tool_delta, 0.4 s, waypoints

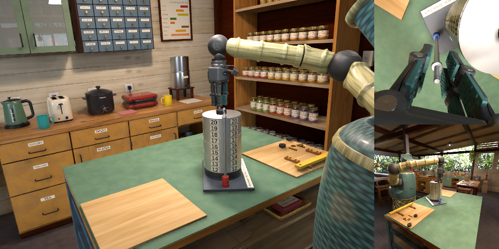R 126 236 1170, 0 100 0, -69 0 -72, 24. Camera 529, -2 27 96, 100 6 0

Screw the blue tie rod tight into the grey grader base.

R500501500500500500476
